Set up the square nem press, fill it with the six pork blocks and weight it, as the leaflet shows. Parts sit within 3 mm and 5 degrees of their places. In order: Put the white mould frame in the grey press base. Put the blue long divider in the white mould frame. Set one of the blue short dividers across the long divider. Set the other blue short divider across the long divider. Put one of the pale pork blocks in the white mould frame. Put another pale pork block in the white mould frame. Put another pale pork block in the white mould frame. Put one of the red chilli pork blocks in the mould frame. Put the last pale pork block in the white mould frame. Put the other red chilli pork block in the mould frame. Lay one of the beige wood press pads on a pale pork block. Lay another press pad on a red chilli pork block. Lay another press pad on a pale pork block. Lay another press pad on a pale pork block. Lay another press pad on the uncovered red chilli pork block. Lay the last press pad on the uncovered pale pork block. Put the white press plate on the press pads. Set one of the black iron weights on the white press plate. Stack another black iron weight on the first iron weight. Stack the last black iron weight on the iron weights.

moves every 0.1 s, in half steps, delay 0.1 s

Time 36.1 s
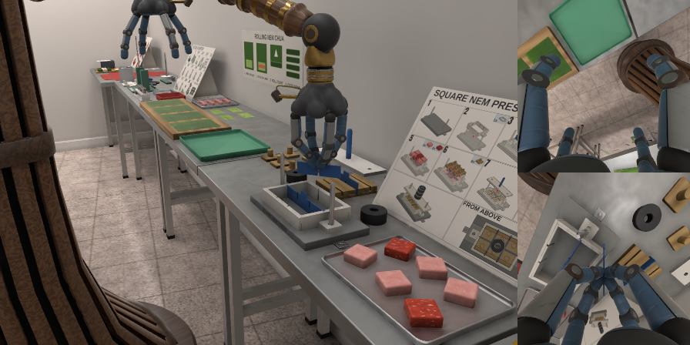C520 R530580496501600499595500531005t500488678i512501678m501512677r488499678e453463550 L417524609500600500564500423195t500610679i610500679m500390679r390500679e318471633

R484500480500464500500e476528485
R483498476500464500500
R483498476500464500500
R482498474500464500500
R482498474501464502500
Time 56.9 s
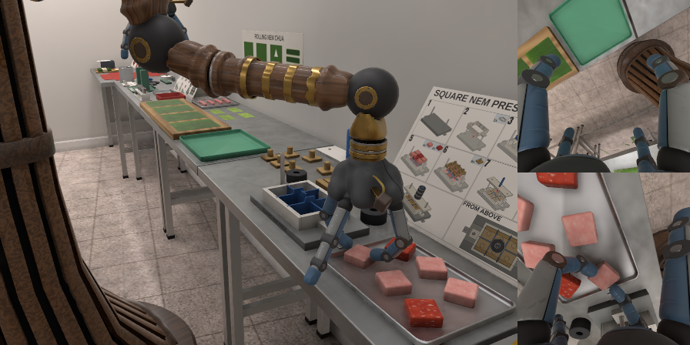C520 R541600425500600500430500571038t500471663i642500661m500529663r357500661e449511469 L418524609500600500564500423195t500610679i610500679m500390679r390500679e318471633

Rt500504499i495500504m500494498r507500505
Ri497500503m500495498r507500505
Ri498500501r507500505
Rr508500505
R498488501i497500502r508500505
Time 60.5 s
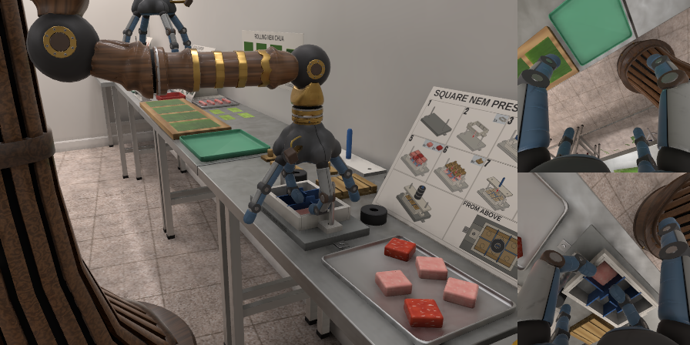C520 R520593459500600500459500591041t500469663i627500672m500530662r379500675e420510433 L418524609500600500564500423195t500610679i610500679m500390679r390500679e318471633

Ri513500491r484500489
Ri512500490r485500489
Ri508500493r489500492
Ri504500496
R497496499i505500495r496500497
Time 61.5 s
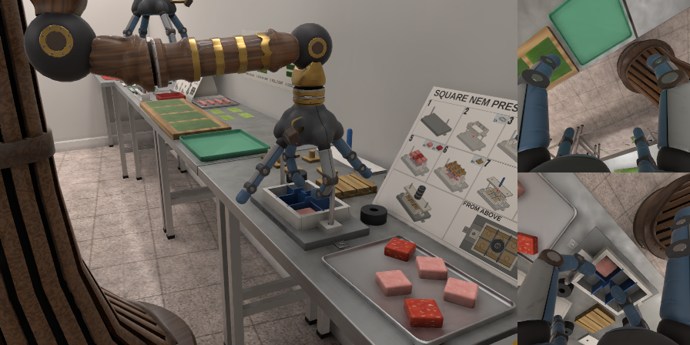C520 R521581457501600500460501591044t500468663i643500660m500532662r357500660e419510432 L418524609500600500564500423195t500610679i610500679m500390679r390500679e318471633

R540454426501514502500t500499500i503500497m500502501r495500496
R547476417500514500500r489500490
R548492413500512500500r488500489
R544504416498512501500r495500496
R544510421497512499500r495500496
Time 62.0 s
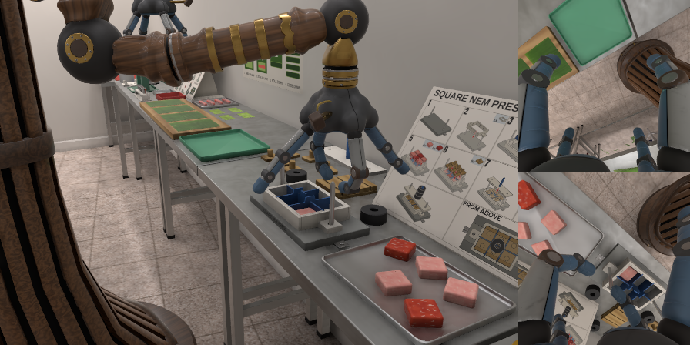C520 R532573436500600501470499595046t500467662i645500658m500532662r358500661e427512442 L418524609500600500564500423195t500610679i610500679m500390679r390500679e318471633

R540516426497512499500
R537524432497510499500r498500498
R536534434496510499500
R534544435496510499500
R534552435496510499500r497500498
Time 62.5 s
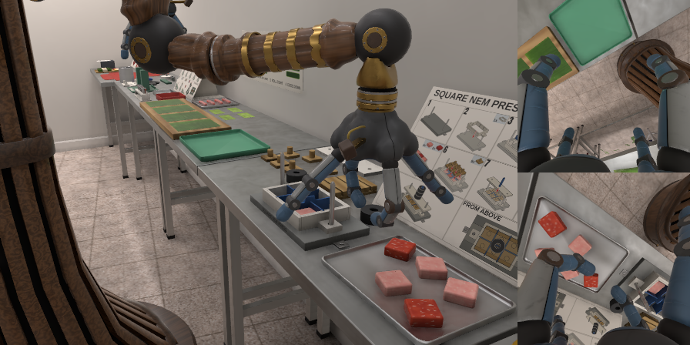C520 R542580417499600502480498598046t500467662i646500657m500533662r356500659e450511466 L418524609500600500564500423195t500610679i610500679m500390679r390500679e318471633

R533560437496508499500
R531564444495508498500r498500498
R521556463495506498500
R509542484
R502522495e507496502
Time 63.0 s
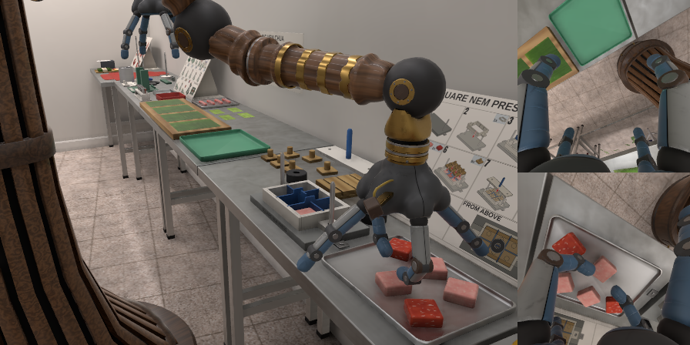C520 R549596404499600501486499599046t500467662i646500657m500533662r354500657e471505468 L418524609500600500564500423195t500610679i610500679m500390679r390500679e318471633

hold
hold
hold
hold
hold
R498500501
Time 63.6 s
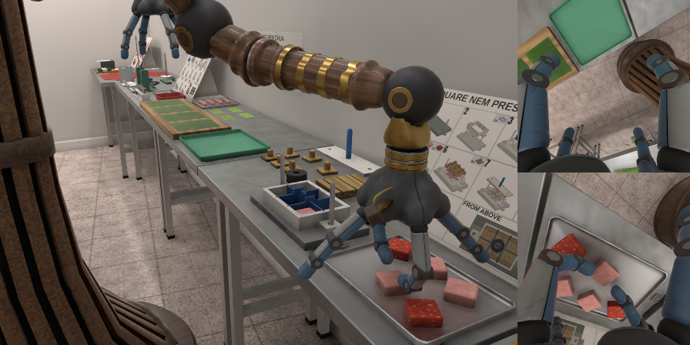C520 R550597403500600500486500599046t500467662i646500657m500533662r354500657e471505468 L418524609500600500564500423195t500610679i610500679m500390679r390500679e318471633

hold
hold
hold
R498508501
R498516501t500502500m500498500
R497514499t500507500m500492500
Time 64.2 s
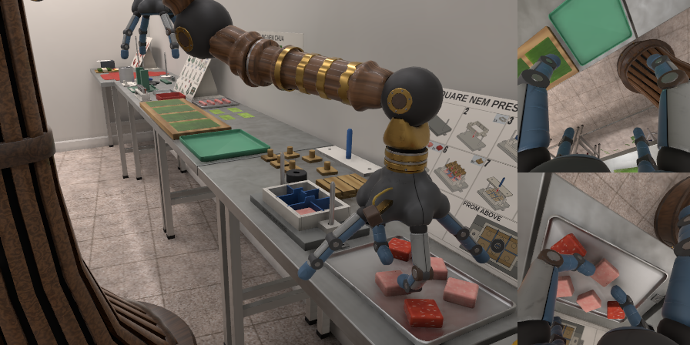C520 R550598404500600500486500599046t500467662i646500657m500533662r354500657e471505468 L418524609500600500564500423195t500610679i610500679m500390679r390500679e318471633

R497506499t500500501m500499500
Rt500502499i497500503m500495498r504500504
Rt500501499i500500501m500499499r501500501
Rt500505498i496500503m500496498r504500503
Ri492500506m500496499r505500505
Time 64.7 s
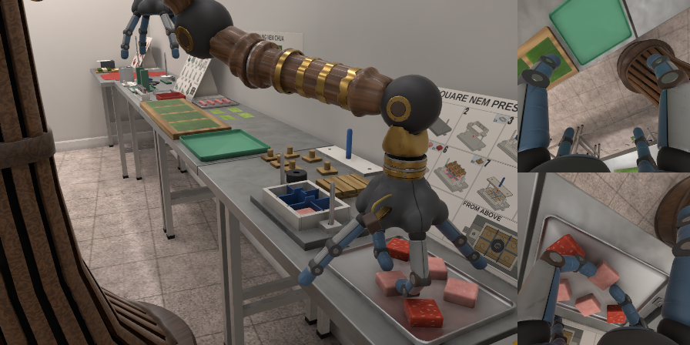C520 R549600404500600500486500599039t500470662i645500658m500528662r356500659e471505467 L418524609500600500564500423195t500610679i610500679m500390679r390500679e318471633

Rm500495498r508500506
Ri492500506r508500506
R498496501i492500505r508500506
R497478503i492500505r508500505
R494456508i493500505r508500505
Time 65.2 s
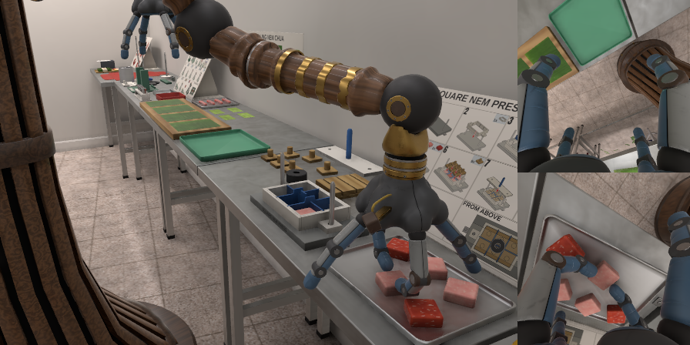C520 R549600404500600500486500599037t500471663i635500666m500528662r365500666e471505467 L418524609500600500564500423195t500610679i610500679m500390679r390500679e318471633

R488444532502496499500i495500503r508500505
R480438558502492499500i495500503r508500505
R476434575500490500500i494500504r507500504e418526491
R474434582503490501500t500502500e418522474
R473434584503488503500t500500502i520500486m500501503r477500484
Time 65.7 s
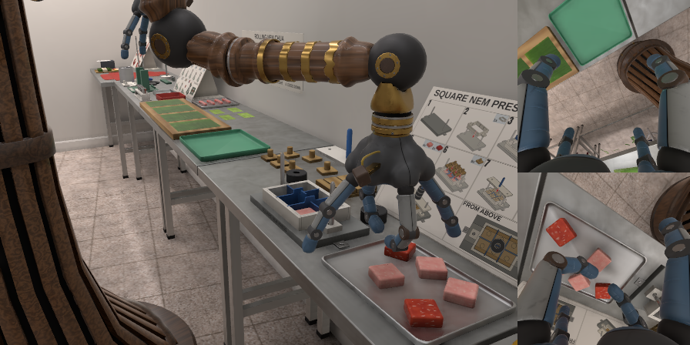C520 R546585415501600499482501598030t500474661i626500672m500524660r377500674e456510468 L418524609500600500564500423195t500610679i610500679m500390679r390500679e318471633

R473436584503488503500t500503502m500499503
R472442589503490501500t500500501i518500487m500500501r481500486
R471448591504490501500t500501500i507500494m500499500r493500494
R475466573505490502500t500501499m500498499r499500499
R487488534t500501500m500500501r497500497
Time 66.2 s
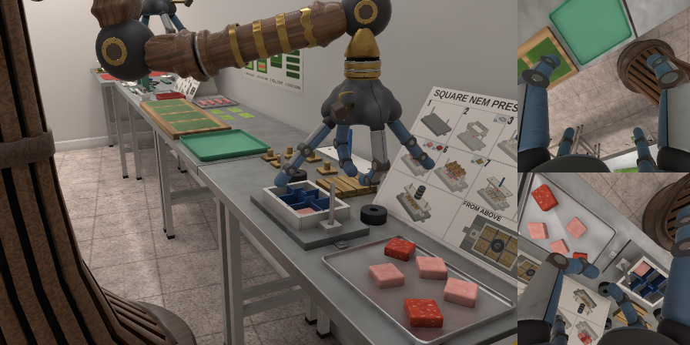C520 R539568439501600498473502596028t500476663i645500659m500524662r357500660e437513454 L418524609500600500564500423195t500610679i610500679m500390679r390500679e318471633

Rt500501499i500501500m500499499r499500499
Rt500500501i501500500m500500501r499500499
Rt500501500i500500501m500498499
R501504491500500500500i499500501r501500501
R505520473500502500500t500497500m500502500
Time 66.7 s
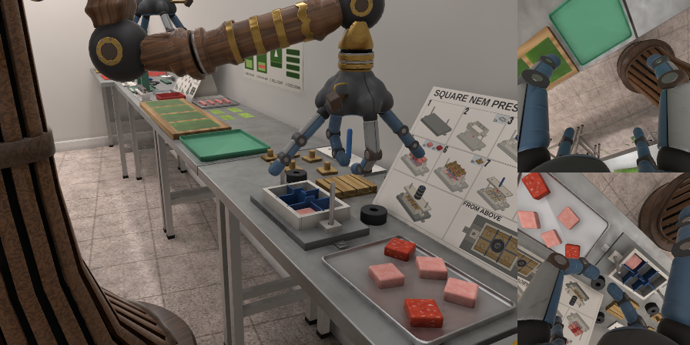C520 R538567443500600500470500595026t500477663i646500657m500523662r355500658e436513453 L418524609500600500564500423195t500610679i610500679m500390679r390500679e318471633

R512538451500504500500t500492500i501500499m500508500r500500499
R520554431500504500500t500490500i505500496m500511501r499500499
R525562417499506498500i505500496
R527566414499506498500i502500498
R525564415497506499500
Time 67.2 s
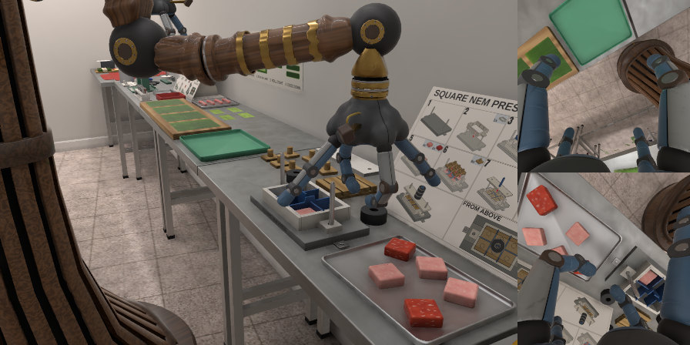C520 R542578429499600501474499596043t500468662i646500658m500531662r354500657e444512462 L418524609500600500564500423195t500610679i610500679m500390679r390500679e318471633

R523562415497506499500i500500499
R519558428497506497500
R513550453i504500496
R505536477
R499518492i505500496
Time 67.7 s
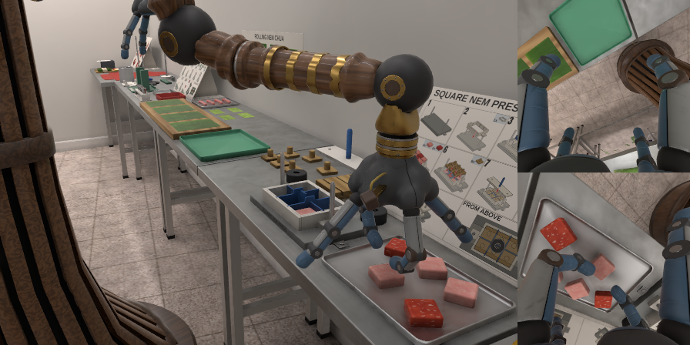C520 R548595410500600502478498598046t500467662i642500661m500533663r354500657e464507467 L418524609500600500564500423195t500610679i610500679m500390679r390500679e318471633

Ri505500496
hold
Ri501500499
hold
hold
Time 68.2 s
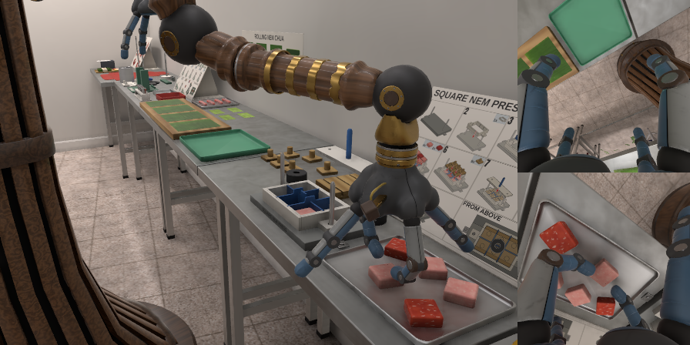C520 R548598409500600500478500598046t500467662i645500658m500533663r354500657e464507467 L418524609500600500564500423195t500610679i610500679m500390679r390500679e318471633

R499498498
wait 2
R497508499500502500500
R498516501t500502500m500497500
R500514500t500507500m500495500
R500508500t500510500
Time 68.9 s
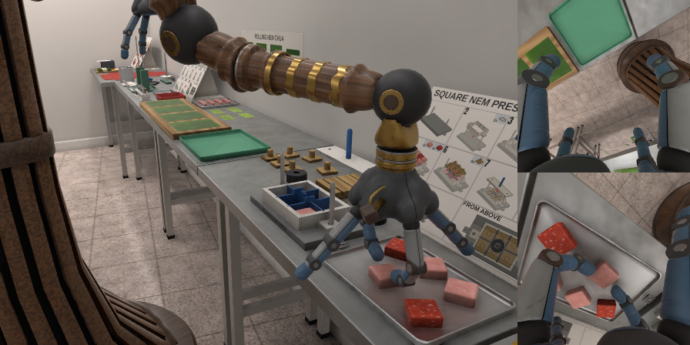C520 R548599409500600500479500598046t500467662i645500659m500532663r354500657e464507467 L418524609500600500564500423195t500610679i610500679m500390679r390500679e318471633

Rt500505500m500495500
Rt500500499i501500499m500498499
Rt500501498i499500501m500494497r504500503
R497502499t500503497i495500504m500494496r507500506
Ri492500506r508500506
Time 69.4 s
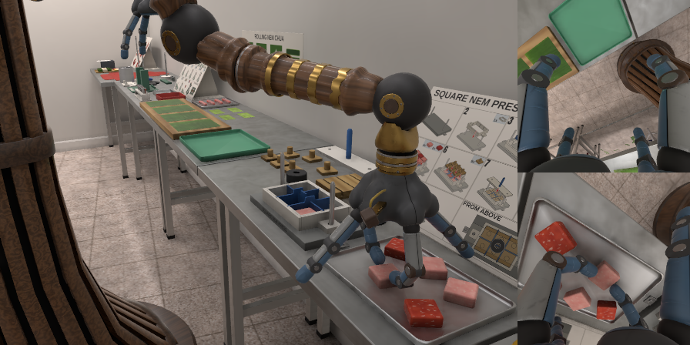C520 R548600409500600500479500598038t500471663i644500659m500529663r355500658e465507467 L418524609500600500564500423195t500610679i610500679m500390679r390500679e318471633

Ri492500507r508500506
R497496499i492500506r508500506
R498478501i492500506r508500505e501498508
R496456508r508500505e493502511
R489444529500498500500i495500503r508500505
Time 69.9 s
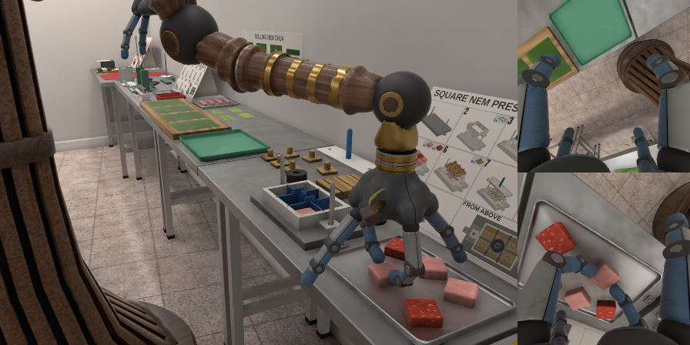C520 R548599409500600500479500598038t500472662i633500668m500529663r367500667e464507467 L418524609500600500564500423195t500610679i610500679m500390679r390500679e318471633

R482440551501494502500r507500504
R477434568501492502500r506500504
R476432575501492502500i497500502r505500503
R474434575503492501500
R474436577503492501500
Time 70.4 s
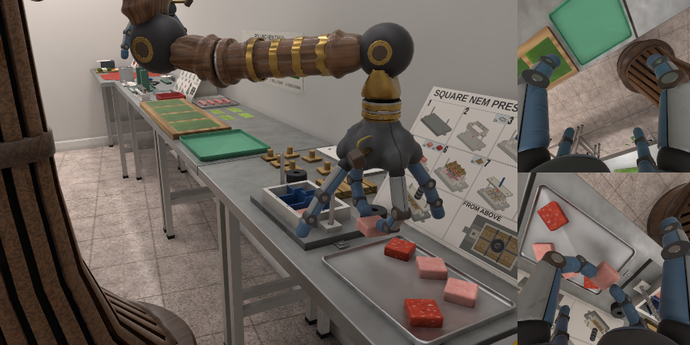C520 R544582423500600498474502597038t500472662i628500671m500529663r377500673e448511465 L418524609500600500564500423195t500610679i610500679m500390679r390500679e318471633

R474440582503492501500
R473446586503492503500
R470460589505490502500
R470474594504488501500
R468504590503488501500
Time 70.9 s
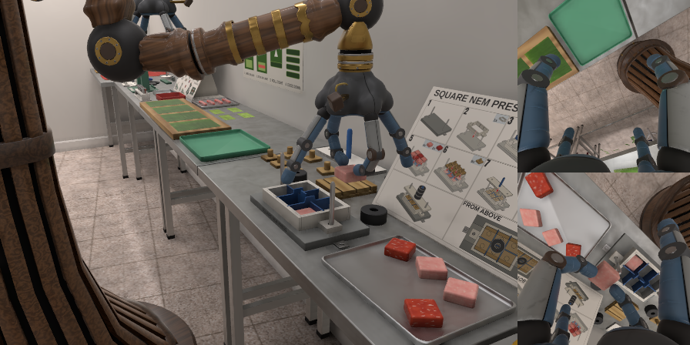C520 R538567446501600499467501594037t500472662i625500673m500529663r378500674e434513451 L418524609500600500564500423195t500610679i610500679m500390679r390500679e318471633

R474534582503490503500
R482566555503494503500
R490584531503496501500
R493576511
R496554501
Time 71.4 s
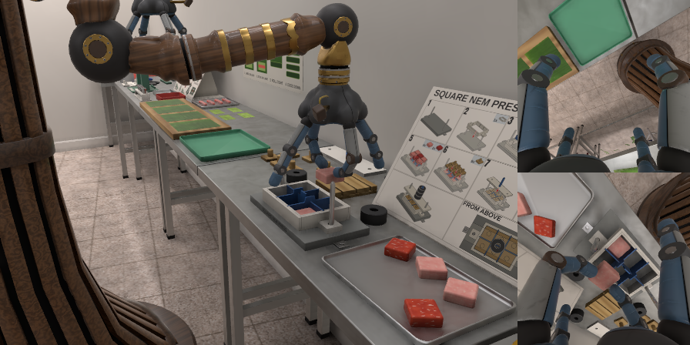C520 R532578464500600499460501591037t500472662i625500673m500529663r378500674e430512446 L418524609500600500564500423195t500610679i610500679m500390679r390500679e318471633

R497526499
hold
hold
R499500498
R499502498
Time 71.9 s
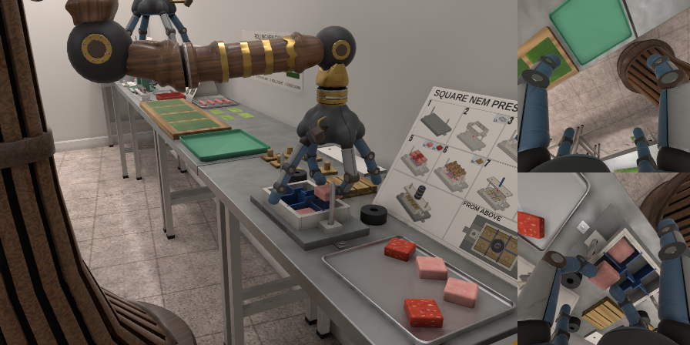C520 R532585465500600500459500591037t500472662i625500673m500529663r378500674e430512445 L418524609500600500564500423195t500610679i610500679m500390679r390500679e318471633

R499514498
R499526498
R499530498500498500500
R497528499m500497499
R497518499t500501500m500499500
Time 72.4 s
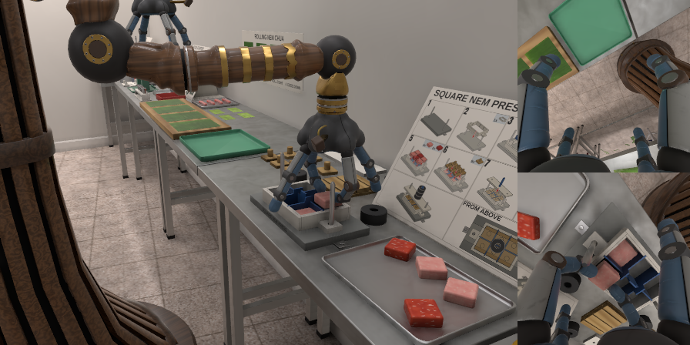C520 R532590465499600500459500591037t500472662i625500673m500529663r378500674e430512446 L418524609500600500564500423195t500610679i610500679m500390679r390500679e318471633

R499508498t500499500m500501500
Rt500498500
Rt500497500m500502500
Rt500495500i508500495m500504500r491500495
Ri513500491r484500490
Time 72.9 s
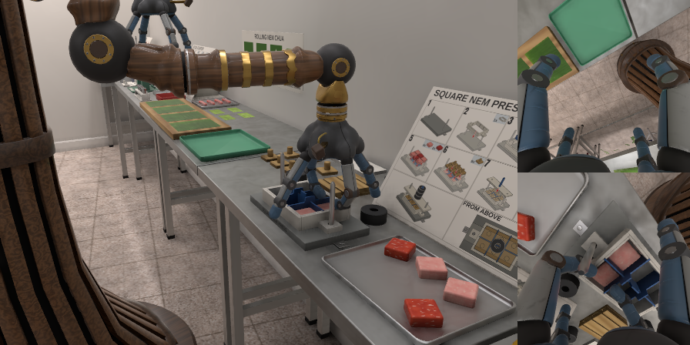C520 R532593465500600500459500591040t500470663i625500673m500530663r378500674e430512446 L418524609500600500564500423195t500610679i610500679m500390679r390500679e318471633

Ri516500488r484500489
Ri510500492r485500489
Ri509500493r490500492
Ri506500495r493500494
R499496496m500499500r496500497
